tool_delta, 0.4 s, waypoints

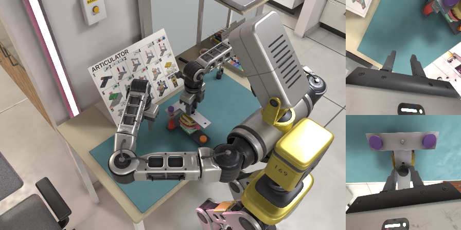R 73 977 843, 0 100 0, 60 0 80, 35. L -115 971 753, 0 100 0, 94 0 -35, 40. Base. Camera 1138, 0 77 64, 100 1 0

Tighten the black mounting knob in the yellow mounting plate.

R500500500500500396500 L500500500 B500500500
